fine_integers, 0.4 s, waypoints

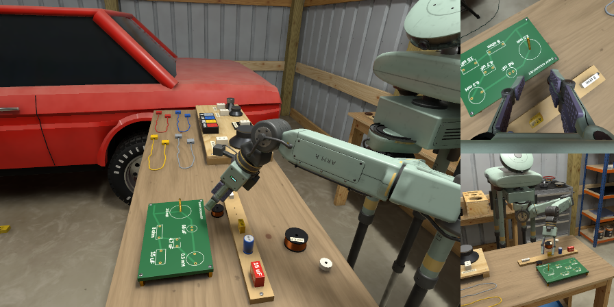R 712 -3 92, 45 -30 -84, -56 -83 0, 47. Base. Camera 789 582 512, -17 -88 -44, -98 17 3
71200,-338,9160,27413,-8385,8077,4722,0,0,0

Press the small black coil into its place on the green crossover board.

70240,-3398,8079,27935,-3948,11260,4725,-11,1,0
